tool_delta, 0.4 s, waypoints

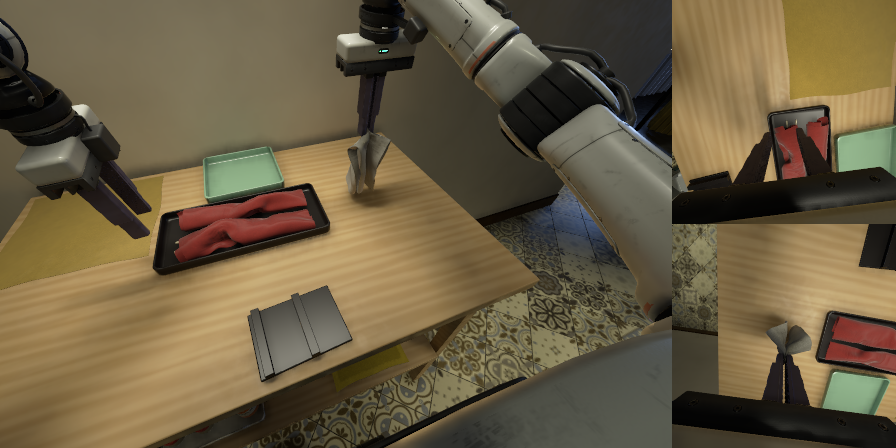R 63 252 530, -4 99 10, -93 0 -36, 4. L -334 308 312, 1 99 11, -36 -10 93, 45. Base. Head -20 46. Camera 435, 0 72 70, 100 0 0

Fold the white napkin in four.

R533495522499493500496 L500500500 B500500500
